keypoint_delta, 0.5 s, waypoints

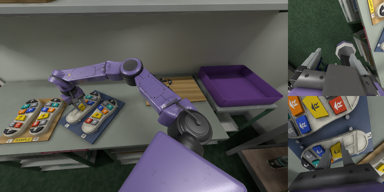R -378 517 379, 0 100 0, -63 0 -78, 34. L -546 287 -93, 0 100 0, 59 0 81, 94. Base. Head -54 48. Camera 1417, 0 75 67, 100 0 0

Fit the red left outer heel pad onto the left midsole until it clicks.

R562468521508500501490500500 L500500500 B500500500
